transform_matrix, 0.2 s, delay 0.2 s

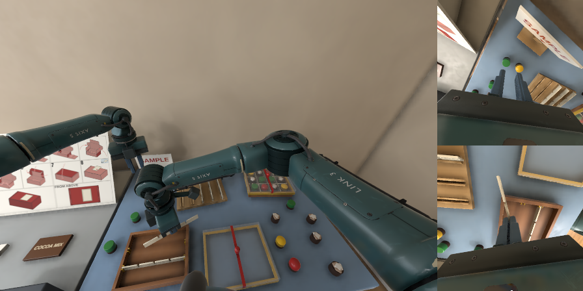R 365 96 64, 2 -4 -100, -92 -39 0, 2. L 577 241 135, -1 -1 -100, 34 -94 0, 22. Base. Camera 118 -12 519, 83 -11 -55, -13 -99 0
right matrix: 0.391 -0.920 0.015 0.365 -0.919 -0.391 -0.037 0.096 0.040 0.000 -0.999 0.064; gripper: 0.002
left matrix: 0.940 0.340 -0.009 0.577 0.340 -0.940 -0.005 0.241 -0.010 0.002 -1.000 0.135; gripper: 0.022
base: 0.000 0.000 0.000

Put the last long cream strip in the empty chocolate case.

right matrix: 0.110 -0.994 0.012 0.343 -0.993 -0.110 -0.042 0.134 0.043 -0.007 -0.999 0.061; gripper: 0.000
left matrix: 0.993 0.120 -0.006 0.634 0.120 -0.993 0.001 0.204 -0.006 -0.002 -1.000 0.128
